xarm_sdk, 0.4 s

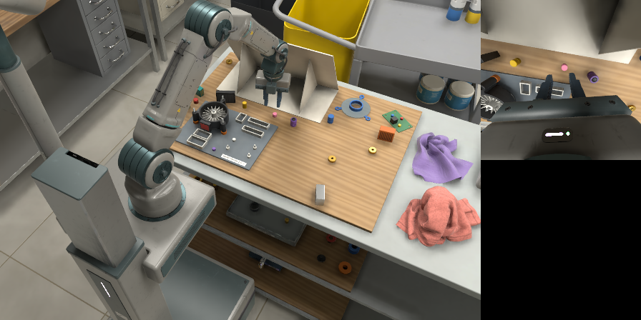R 595 -104 81, 0 0 -100, 28 -96 0, 32. Base. Camera -474 -606 1180, 55 33 -77, 48 -88 -3
arm.set_servo_cartesian([594.6, -104.1, 80.7, -179.8, 0.2, 16.1])
arm.set_gripper_position(251)
base.move(0.0, 0.0, 0.0)

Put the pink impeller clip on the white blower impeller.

arm.set_servo_cartesian([601.3, -111.8, 57.8, -180.0, -0.2, 11.7])
base.move(0.2, 0.0, 0.0)
